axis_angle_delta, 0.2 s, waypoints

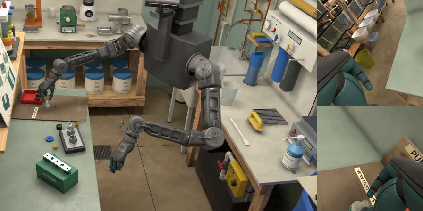R 393 -603 79, -1 0 -100, 100 -9 -1, 11, tips 15 28 125, 15 65 126, 6 43 74, -10 41 66. L 553 202 188, 1 1 -100, -98 -18 -1, 16, tips 15 -25 124, 15 -69 126, 7 -43 74, -10 -40 66. Base. Camera 1422 1078 1342, -66 -52 -54, -68 73 12

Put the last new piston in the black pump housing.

right position: -0.1 -0.1 -1.6; rotation: -0.85 -0.51 0.14 0.1; gripper: 1.1; thumb: 0.0 0.0 0.0; index: -0.1 -0.1 0.0; middle: 0.0 0.0 0.0; ring: 0.0 0.0 -0.1
left position: 0.0 0.0 0.0; gripper: 1.5; thumb: 0.0 0.0 0.0; index: 0.0 0.0 0.0; middle: -0.1 0.0 0.0; ring: 0.0 0.0 0.0
base: 0.0 0.0 0.0
